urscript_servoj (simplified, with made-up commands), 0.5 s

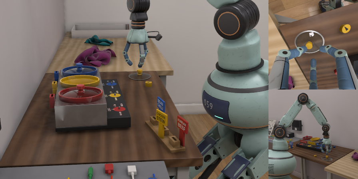R joints 68 26 119 21 33 -109, 136 -397 67, 1 1 -100, 91 40 1, 41, tips 0 -29 146, 25 14 146, -25 15 146. Torso joints 152. Base. Camera 833 955 456, -43 -85 -32, -89 45 0
servoj([1.1840, 0.4588, 2.0685, 0.3735, 0.5710, -1.9111])
rq_move(181)
set_thumb([0.000, -0.029, 0.146])
set_index([0.025, 0.014, 0.146])
set_middle([-0.025, 0.015, 0.146])
set_torso([0.152])
set_base([0.000, 0.000, 0.0000])

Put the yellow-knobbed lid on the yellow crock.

servoj([1.2072, 0.4790, 2.0749, 0.3778, 0.5441, -1.9473])
rq_move(180)
set_middle([-0.026, 0.015, 0.146])
